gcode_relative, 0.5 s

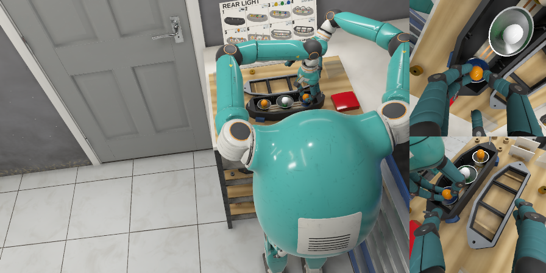R 498 -74 989, -39 54 -74, 81 59 0, 126, tips 0 -75 145, 12 74 147, -12 74 147. L 398 -70 952, 0 0 -100, 78 62 0, 16, tips 0 17 145, 12 -17 147, -12 -17 146. Base. Camera -637 251 2099, 61 7 -79, -5 -99 -12

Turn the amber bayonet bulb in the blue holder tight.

T2 G91 G1 X-0.3 Y0.0 Z0.9 A0.0 B0.0 C0.0 S0.0
T2 M100 (thumb) 0.0 -9.4 -3.7
T2 M100 (index) 0.0 8.6 -3.0
T2 M100 (middle) 0.0 8.1 -2.8
